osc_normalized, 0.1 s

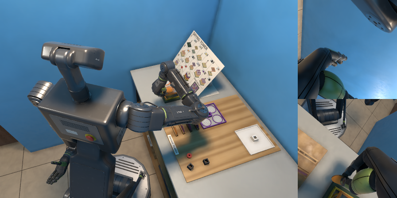R 422 -232 930, 28 -30 -91, -52 75 -41, 0, tips 15 40 124, 16 53 126, 7 45 62, -10 43 56, -22 42 51. L -144 284 701, -64 16 75, 77 15 62, 96, tips 15 12 123, 21 -106 124, 4 -106 125, -13 -107 122, -28 -104 102. Base. Camera -364 -386 1854, 61 19 -77, 29 -96 -1

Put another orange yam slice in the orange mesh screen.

[0.137, 0.048, 0.021, -0.076, -0.042, 0.045, 0.99, 0.000, 0.000, 0.000, 0.000, 0.000, 0.000, 0.000, 0.000, 0.000, 0.000, 0.000, 0.000, 0.000, 0.000, 0.000, 0.000, 0.000, 0.000, 0.000, 0.000, 0.000, -1.00, 0.000, 0.000, 0.000, 0.000, 0.000, 0.000, 0.000, 0.000, 0.000, 0.000, 0.000, 0.000, 0.000, 0.000, 0.000, 0.000, 0.000, 0.000]
